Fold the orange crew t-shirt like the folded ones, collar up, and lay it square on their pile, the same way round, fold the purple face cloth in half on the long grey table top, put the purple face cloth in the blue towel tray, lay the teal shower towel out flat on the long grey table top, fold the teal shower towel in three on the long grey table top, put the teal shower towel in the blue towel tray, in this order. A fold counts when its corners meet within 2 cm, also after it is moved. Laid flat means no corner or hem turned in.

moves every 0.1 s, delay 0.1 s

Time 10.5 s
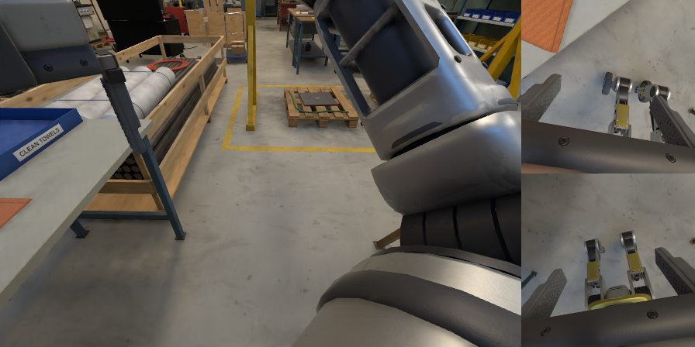C540 R458537294500600500573500569110e518495331 L396566249500600500573500569110e390521178 E457540

B500500432
B500500437
B500500443
B500500449
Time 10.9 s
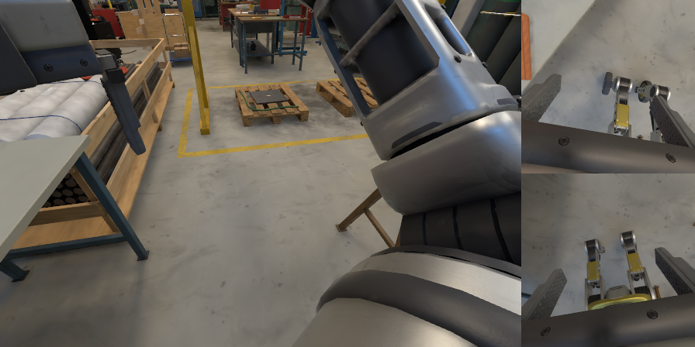C540 R458537294500600500573500569110e518495331 L396566249500600500573500569110e390521178 E457540

L500500499 B500500456
B500500463
B500500471
B500500479
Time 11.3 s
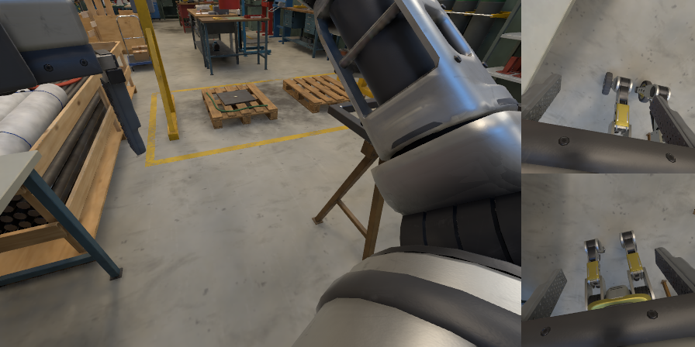C540 R458537294500600500573500569110e518495331 L396566249500600500573500569110e390521178 E457540

L499500499 B500500487
R499500499
B507500499
B518500500
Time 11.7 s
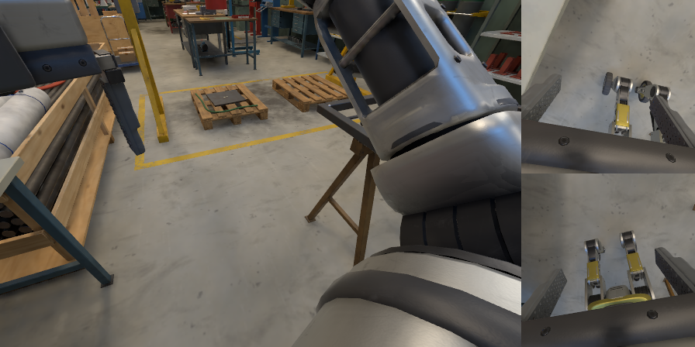C540 R457537294500600500573500569110e517495332 L396566249500600500573500569110e389522178 E457540

B531500500
B542500500
B551500500
B558500500
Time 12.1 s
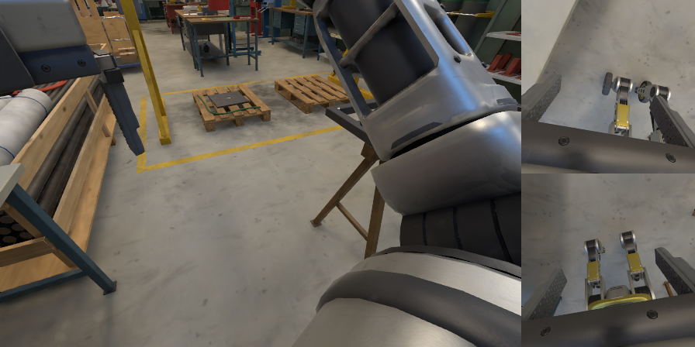C540 R457537294500600500573500569110e518495331 L396566248500600500573500569110e390522178 E457540

B561500500
B562500500
B560500499
B555500499
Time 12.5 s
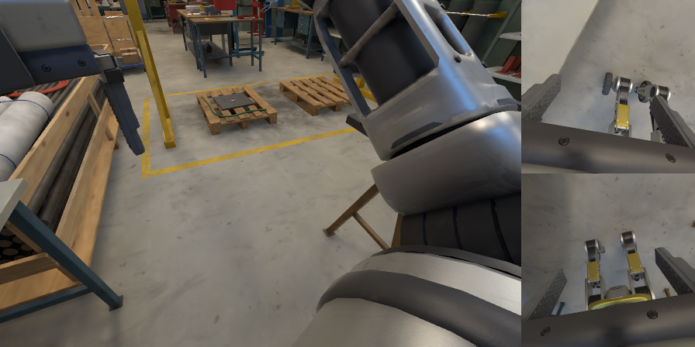C540 R457537294500600500573500569110e518495331 L396566248500600500573500569110e390521177 E457540

B548500500
B538500500
B527500500
B515500500
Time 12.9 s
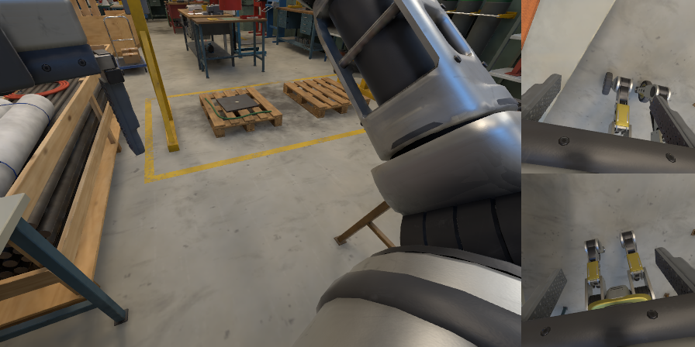C540 R458537294500600500573500569110e518495331 L396566248500600500573500569110e390521177 E457540

B504500502
B499500507
B499500515
B500500524
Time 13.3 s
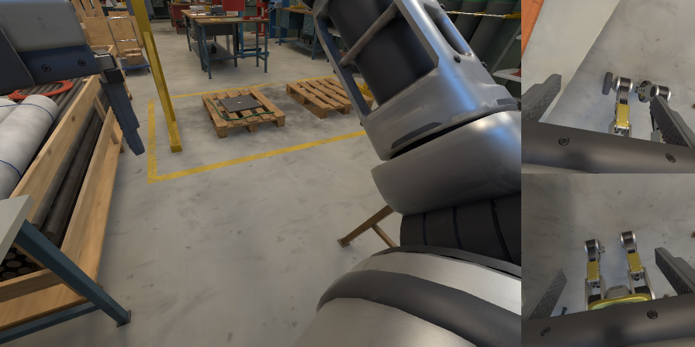C540 R457537294500600500573500569110e517495331 L396566248500600500573500569110e390522178 E457540

B500500532
L500500499 B500500539
R500500499 B501500546
L500500499 B501500553
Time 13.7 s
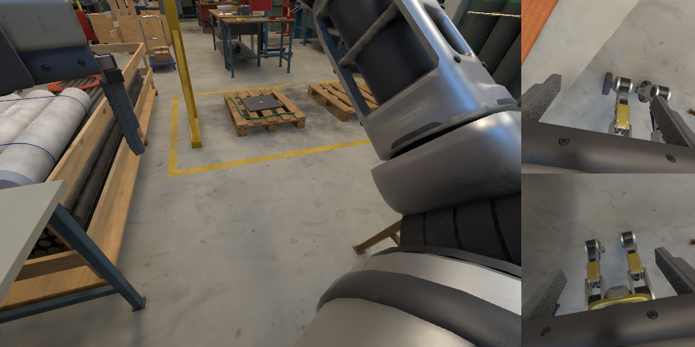C540 R457537294500600500573500569110e518495331 L396566248500600500573500569110e390522177 E457540

R499500500 B500500560
B500500565
B500500569
L499500500 B500500573
